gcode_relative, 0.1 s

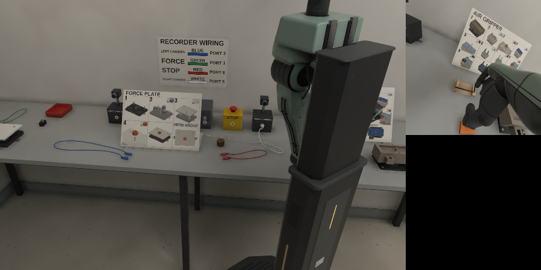R 117 -495 939, 10 9 -99, 57 -82 -2, 31, tips 21 22 131, 21 91 133, 8 53 89, -13 49 80. Base. Camera -580 793 1720, 72 -48 -51, -55 -83 0

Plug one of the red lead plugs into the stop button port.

G91 G1 X17.6 Y5.1 Z9.1 A0.3 B-0.7 C-4.1 S31.0
